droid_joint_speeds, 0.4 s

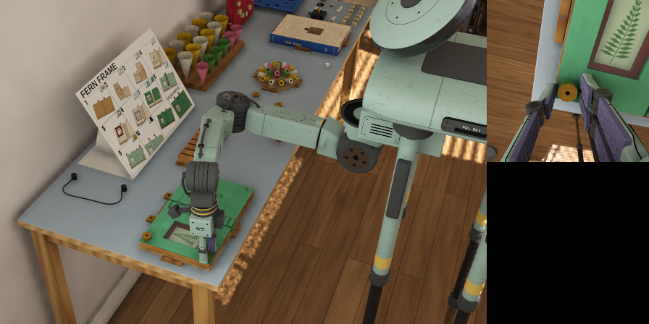R joints 1 93 -78 108 97 -100 -85, 509 376 50, 0 0 -100, 22 -97 0, 31. Torso joints 602. Base. Camera 32 1347 1220, 28 -72 -63, -93 -38 1

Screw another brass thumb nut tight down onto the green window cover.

[0.00, 0.06, -0.04, 0.00, 0.04, 0.05, -2.07, 0.84, 0.000, 0.000, 0.000, 0.000]
